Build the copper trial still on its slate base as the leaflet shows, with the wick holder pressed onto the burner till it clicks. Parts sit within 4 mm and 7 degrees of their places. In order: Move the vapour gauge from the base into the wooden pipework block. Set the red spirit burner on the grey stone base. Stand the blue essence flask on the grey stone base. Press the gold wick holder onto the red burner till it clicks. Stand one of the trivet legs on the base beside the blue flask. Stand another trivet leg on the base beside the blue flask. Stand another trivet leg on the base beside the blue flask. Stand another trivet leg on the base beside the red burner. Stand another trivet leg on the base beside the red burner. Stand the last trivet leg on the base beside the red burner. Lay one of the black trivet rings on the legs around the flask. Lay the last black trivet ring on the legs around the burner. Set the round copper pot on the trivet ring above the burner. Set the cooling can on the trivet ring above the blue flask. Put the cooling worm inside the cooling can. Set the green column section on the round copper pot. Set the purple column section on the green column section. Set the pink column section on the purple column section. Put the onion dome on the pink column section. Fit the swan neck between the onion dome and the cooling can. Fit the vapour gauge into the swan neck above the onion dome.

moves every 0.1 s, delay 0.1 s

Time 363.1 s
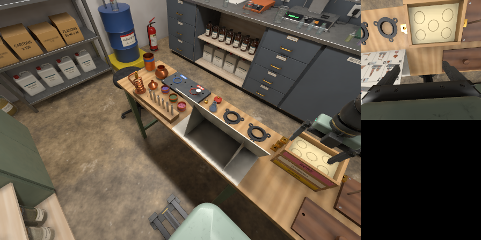C553 R610618306500600500570500428110e558521243 E546553

hold
R500497500
R500491500e500491500
R500483500e500482500
R500477500e500478499
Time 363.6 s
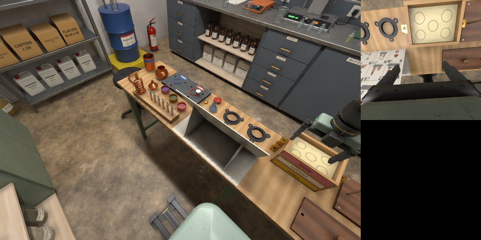C553 R610617306500600500570500428110e558522243 E546553

R500475500e499479498
R500478500e499480499
R500481500e500480500
R500482500e500480501
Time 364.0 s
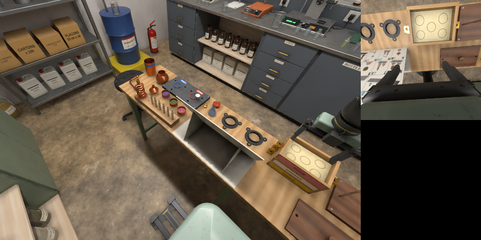C553 R610616306500600500570500428110e557522242 E546553

R500486500e501480503
R500494500
hold
hold
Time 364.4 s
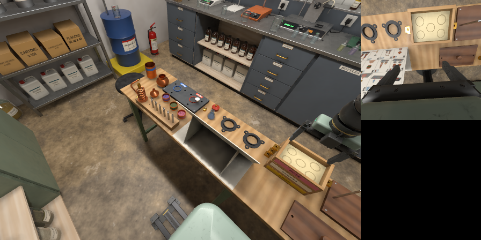C553 R610618306500600500570500428110e558521243 E546553

hold
hold
R500488496499498501500
R500475490498497503500
R499465483496495505500
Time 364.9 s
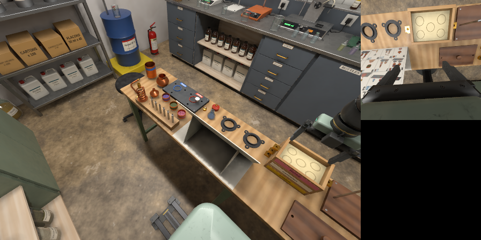C553 R610616305499600499571500429110e557520242 E546553

R499462479495493506500
R500469480496494505500
R500480483497497504500
R501491490
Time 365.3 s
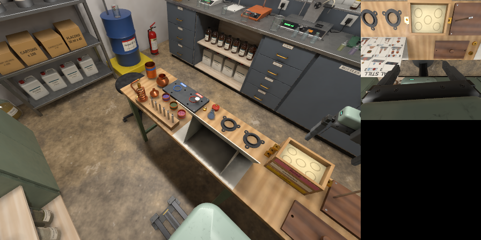C553 R610601297492599493576502435110e555519237 E546553

hold
hold
R499501501500499500500
hold
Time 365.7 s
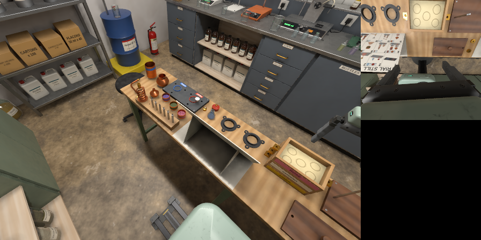C553 R610599295490599492577502436110e555519235 E546553

R500500500500500500500
B500501500
B500507500
B500518500
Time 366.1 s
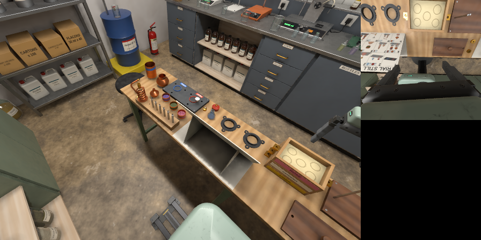C553 R610599295490599492577502436110e555519235 E546553

B500532500
B500544500
B500553500
B500558500
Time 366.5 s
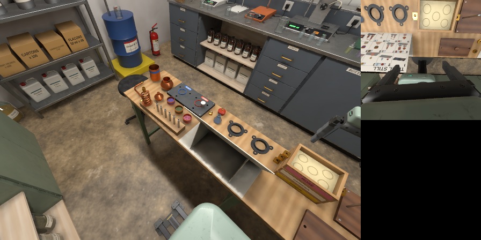C553 R610599295490599492577502436110e557519233 E546553

B500561499
B500561499
B500558500
B499552500
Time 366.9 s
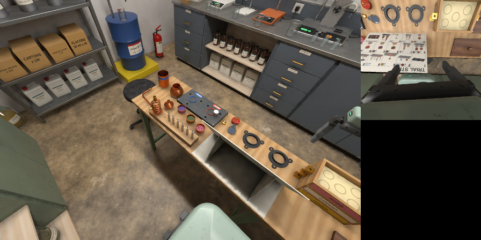C553 R610599295491599492577502436110e557519233 E546553

B499544500
B501534500
B501520500
hold
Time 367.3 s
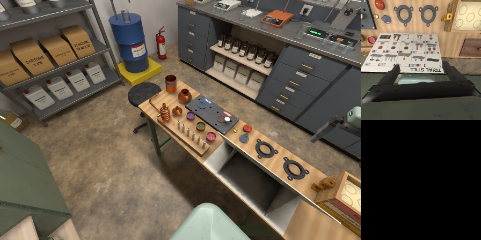C553 R610599295491599492577502436110e556519234 E546553

hold
hold
hold
hold
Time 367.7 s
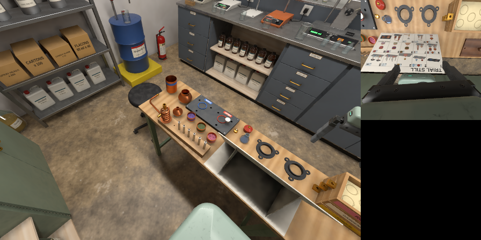C553 R610599295491599492577502436110e555519235 E546553

hold
hold
R496501509500499500460
R492504518501498500460
R487513528502496499460
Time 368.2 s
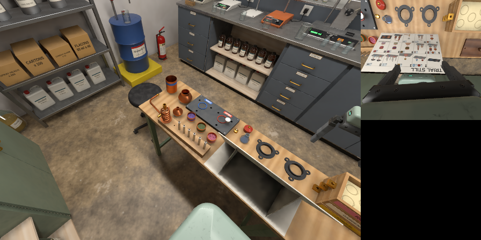C553 R609599296491599492577502437092e555519236 E546553

R484521535502495498476
R483526539503494498500
R483528540503494499500
R482529539503493499500
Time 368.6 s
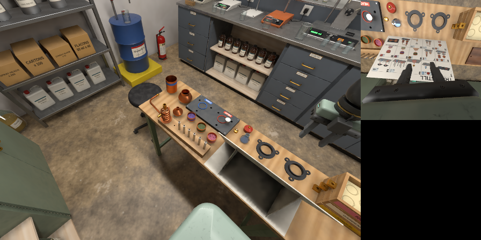C553 R603607311493600495582503443046e557521243 E546553

R482530540504493498500
R483530538505493498500
R483530538505492498500
R484531539504491498500
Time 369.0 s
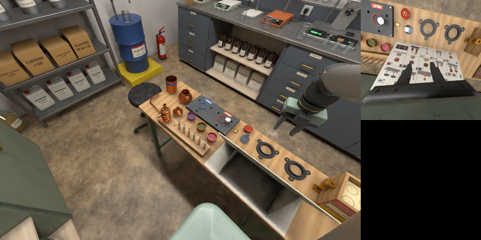C553 R595620328496600499587503452046e560525255 E546553

R483531538504491498500
R484531537504492498500
R483531537504492498500
R484532538505492498500
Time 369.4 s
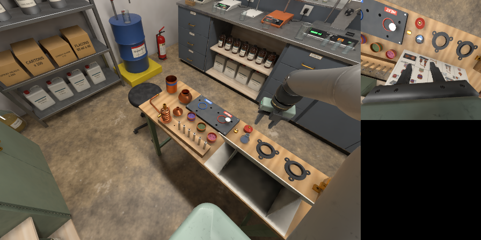C553 R587636347499600505594503465046e562533272 E546553

R483532537505492498500
R484533537504492498500
R484533537504493498500
R484533536504493499500
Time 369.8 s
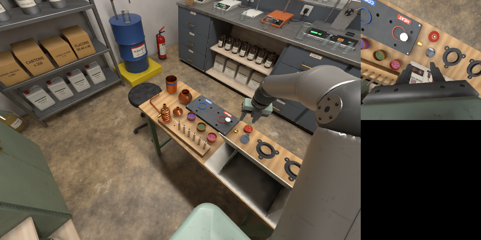C553 R580649362500600510597502476046e562541282 E546553

R484533535504493499500
R485534534503494498500
R486534531503495498500
R489529523503496499500
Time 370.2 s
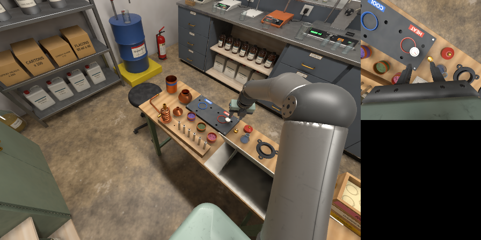C553 R573664377501599515599501486046e560554295 E546553

R494521514
R498511506501499500500
R500503502
hold
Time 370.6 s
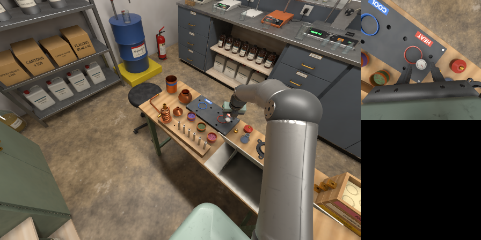C553 R570673384502599517599500490046e560562302 E546553

hold
hold
hold
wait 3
R501507499
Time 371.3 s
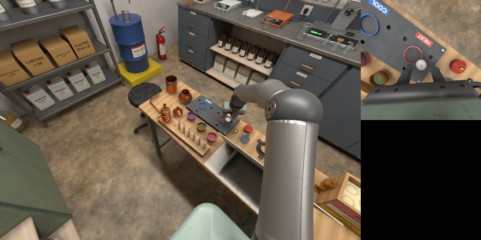C553 R570673384502598517599500490046e560562302 E546553

R501514499
R501515500
R500512500
hold
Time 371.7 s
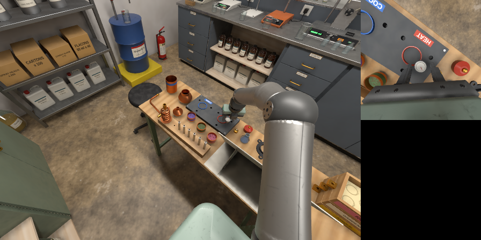C553 R571678384502598517599500490046e560565303 E546553

R500502500
R500500500
R500500500500499500475
hold
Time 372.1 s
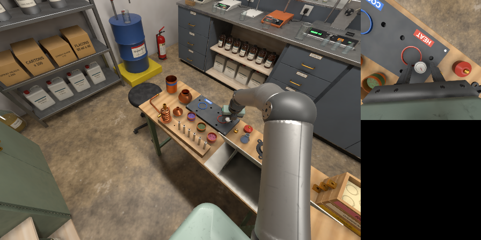C553 R571679384502598517600500490044e560566303 E546553

hold
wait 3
R495493502
R489485506
R476483511500499499500
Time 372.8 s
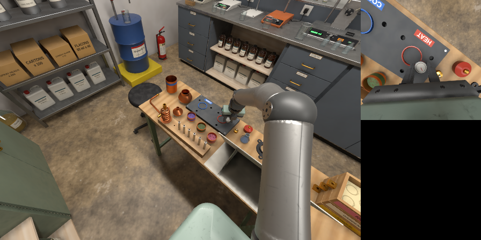C553 R570678384501598518600500491030e560565303 E546553

R464486515500497500500
R454489515500496500500
R451491512500496500500
R449492509500496500500
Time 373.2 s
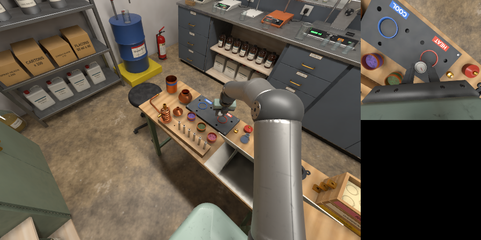C553 R555672390501598517600500495030e552565304 E546553

R449494505500496500500
R449496500500496500500
R448497496500496500500
R449497492500496500500
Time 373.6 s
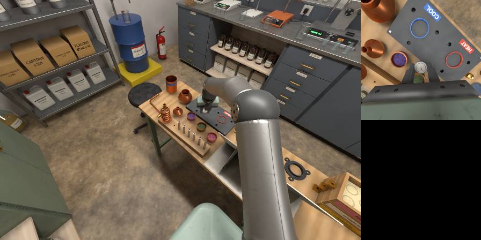C553 R533669393500598517600500501030e540565305 E546553

R449498488500496501500
R450500484500496501500
R452502481500496500500
R455505477500496500500
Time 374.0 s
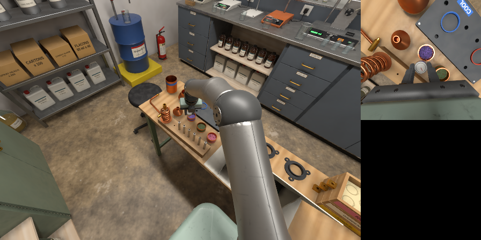C553 R510668388499598517600500507030e529564302 E546553

R460507476500497500500
R472510481500498500500
R483512488500498500500
R493508494
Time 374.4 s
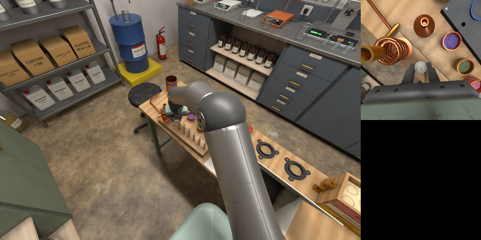C553 R493672378498598518599500511030e520561299 E546553

R498502498
hold
hold
R500500500
R500502501
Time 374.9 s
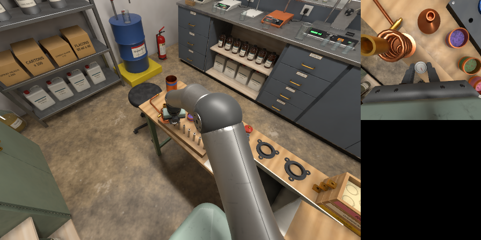C553 R491674377498598517599500512030e519562299 E546553

R500505501
R500506501
R500505500
R500505500
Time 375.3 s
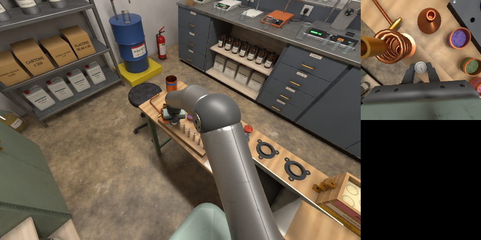C553 R491676377498598517599500512030e519563299 E546553

R500506500
R501507500
R501506500
R501506499
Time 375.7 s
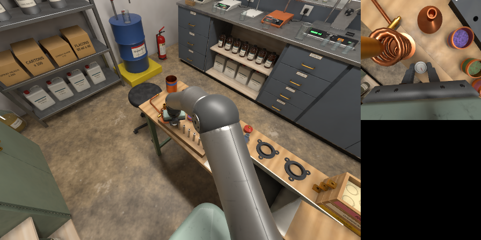C553 R491678377498598518599500512030e518565300 E546553

R500505499
R500504499
hold
hold
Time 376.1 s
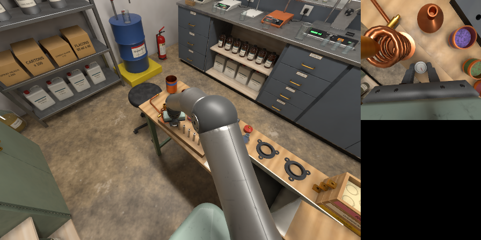C553 R491680377498598518599500512030e518566301 E546553

R501501499500500500511
hold
R500499501
hold
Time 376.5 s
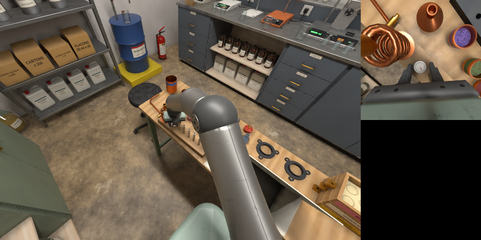C553 R491680377498598518599500512041e518566301 E546553

hold
hold
R501490500
R503481501
R513481506
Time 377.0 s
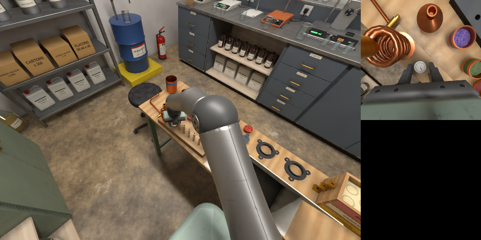C553 R492678377498598518599500512041e519565300 E546553

R526488511
R538491515499501500500e519498504
R545492515500501500523
R549495513
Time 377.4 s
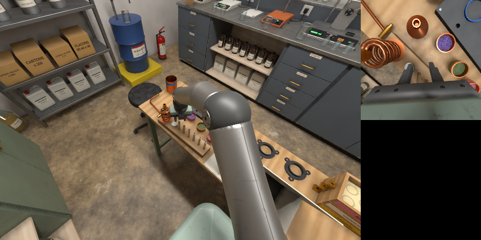C553 R502672381498598517599500512041e525562300 E546553

R550496511500501500500
R550497509
R551498507
R552499505
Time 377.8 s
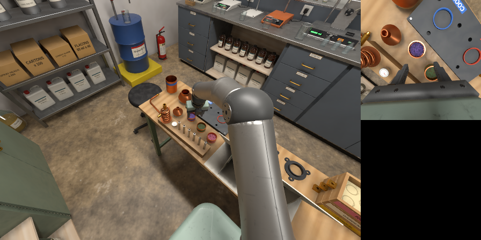C553 R524670386498598517599500511064e537561302 E546553

R551500503500501500500
R551500501
R551501498
R551501496500501500500
